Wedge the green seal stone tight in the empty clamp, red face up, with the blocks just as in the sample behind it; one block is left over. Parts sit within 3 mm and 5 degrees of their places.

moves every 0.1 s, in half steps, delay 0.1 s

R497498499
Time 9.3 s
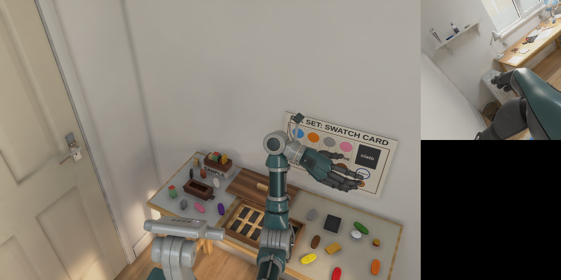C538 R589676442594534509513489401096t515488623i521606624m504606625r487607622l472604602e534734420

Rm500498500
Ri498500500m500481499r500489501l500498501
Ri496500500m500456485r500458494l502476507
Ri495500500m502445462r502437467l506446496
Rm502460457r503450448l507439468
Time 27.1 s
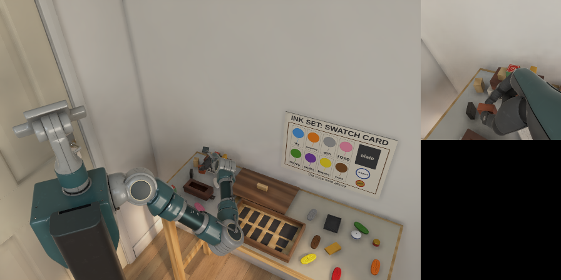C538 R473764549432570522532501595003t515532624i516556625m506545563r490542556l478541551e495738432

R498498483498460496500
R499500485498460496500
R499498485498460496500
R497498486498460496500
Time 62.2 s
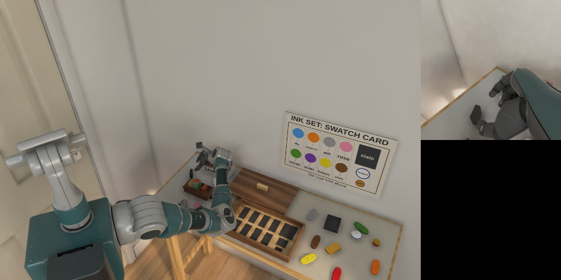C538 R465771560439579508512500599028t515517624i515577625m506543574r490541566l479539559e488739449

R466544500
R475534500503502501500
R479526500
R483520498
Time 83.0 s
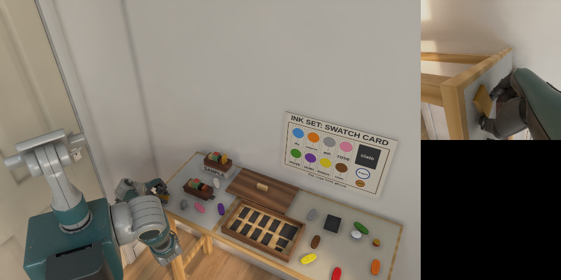C538 R430788525569572491513501599017t515524624i515567625m507545563r490542557l478541552e441762439

Rt500497500i500503500
Rt501492500i501510500m500499504r500500502l500499502
Ri501511500m500498507r500500504l500499504
Ri501510500m499498507r500499504l500499503
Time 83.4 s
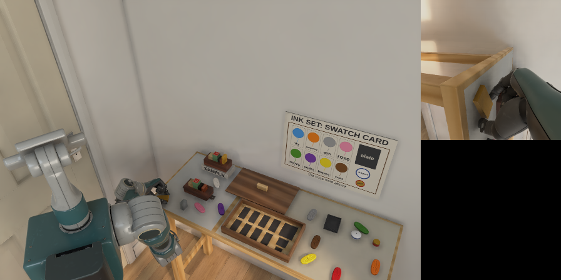C538 R430788525569572491513501599027t515518624i515575625m507543567r490542559l478540554e441762439

Ri500506500m499500506r500500504
R499498498502500508500i500504500m500501504r500500502l500500502e514498504
R504496498503500523500t500501500i500501500m500501503r500499504l501499504e539496505
R505494497504500534500t501506500i501496500e557494506
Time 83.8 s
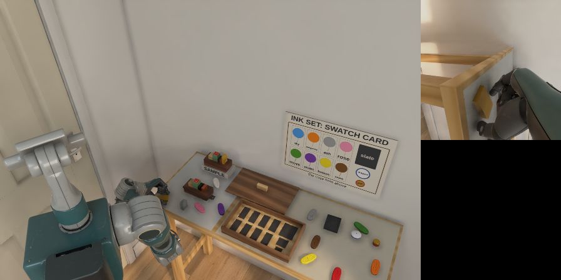C538 R429787525564576492513500599031t514516624i515581625m506544573r490542564l478540557e444761439

R507494496505500540500t501512499i501489500m500500498r500499500l501500500
R505494497505500540500t501516497i501485498m500500497r500500497l501500497
R505496497505502540500t501511498i501487498m500500497e524506476
R505496497505502540500t500491501i499505501m500500502r500500502l500500502
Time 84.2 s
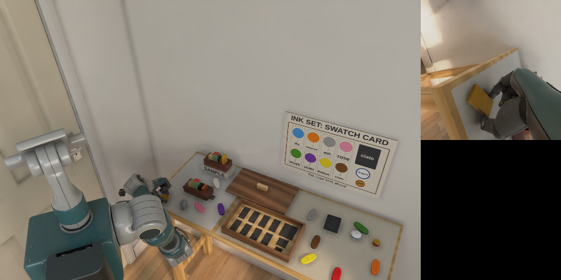C538 R430787525541591494513500599014t515528623i516569624m506544571r490541563l479539556e451762436

R506494499507500539500t500487502i499508501m500500502r500500502l500500502
R505494497507500539500t500487501i499509501m500500502r500500502
R507496496505500540500t500496500i500504500m500500501r500500501l500500501
R507498496505500540500i500500501m500500501
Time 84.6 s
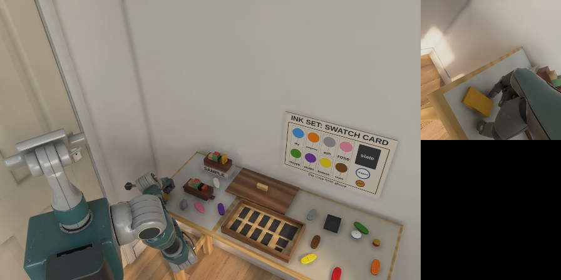C538 R430787525514599498514500599031t515515624i515578625m506544573r490541565l479539559e455763431

R508498498505500540500t500502500i500498500l500500501
R505498497507502539500
R505498497507502539500
R505502497504500538500
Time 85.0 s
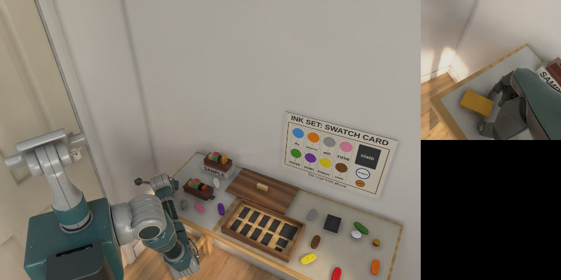C538 R431786525486599503514499599028t515517624i515576625m506544574r490541566l479539559e458764424

R506502499504500538500
R506504499505500540500
R505504497507502539500
R505504497507500539500
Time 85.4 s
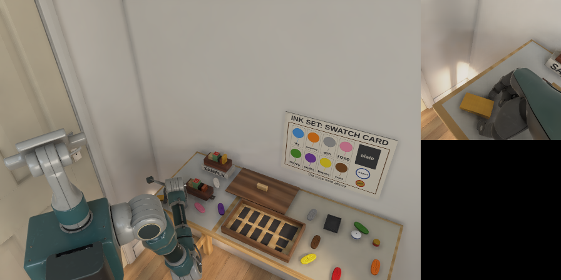C538 R431787526459591506515500599028t515517624i515576625m506544574r490541566l479539559e460764419

R504506495505500540500
R505506497505500540500
R505506497505502540500
R503506496505502531500t499500500
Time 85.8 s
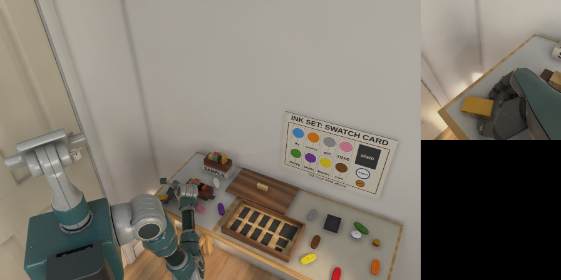C538 R432787526436576510515500599028t516517624i515576625m506544574r490541566l479539559e462764415

R501504497504500516500
hold
hold
Rt499503500i500497500
Rt499505500i500495500
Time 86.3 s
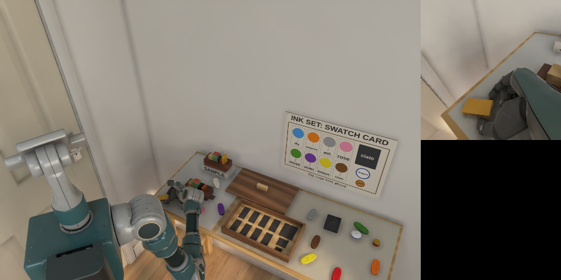C538 R432787526430571511515500599027t516517624i515575625m506544574r490541566l479539559e462764414

Ri500495500
Rt499505500i500495500
Rt499504500i500495500
Rt499504500i500495500
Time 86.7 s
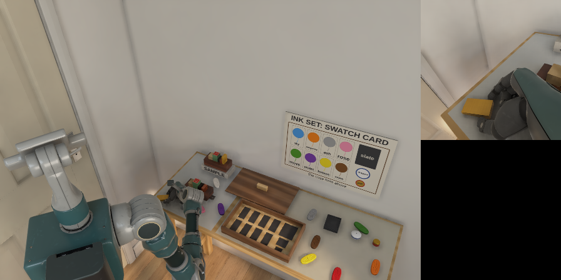C538 R432787526430571511515499599019t516522625i515569626m506544574r490541566l479539559e462765414

Rt499504500i500495500
Rt499505500i500494500
Rt499505500i500494500
Rt499504499i500495499
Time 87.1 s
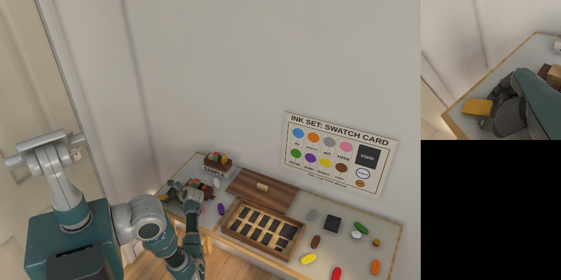C538 R432787526430571511515499599016t516524625i515566626m506544574r490541566l479539559e462765414

Rt499509498i501490497m500500498r500500498l500500498
Rt500515496i502485495m500500497r500500497l501500497
R496500497m500500497
R496488497t500517496i502485496m500500497r500500497l501501497
R496474497m500500497r500500497
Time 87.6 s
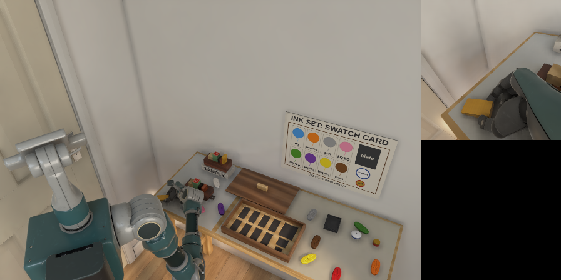C538 R432787526430571511515500599014t516525625i515565625m506544571r490541563l479539557e462765414

R499456498t500512497i501489497m500500497l500500498
R499442498t500508498i501493498m500500497r500500497l500500498
R499430498m500500497
R498428496i501492498m500500497r499501498l500501499
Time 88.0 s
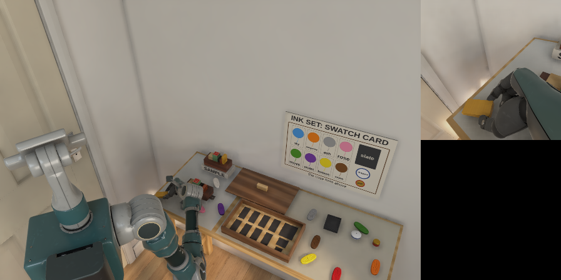C538 R431776526430571511515500599015t515525625i515566626m507544567r491541559l479540553e464764416

R498450496l500501499
hold
hold
R499500498
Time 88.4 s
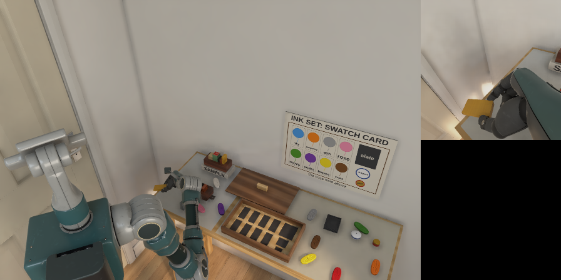C538 R431770526430571511515500599015t515525624i515566626m507544565r490541558l478541552e465763418

hold
hold
R501498497
R500498496
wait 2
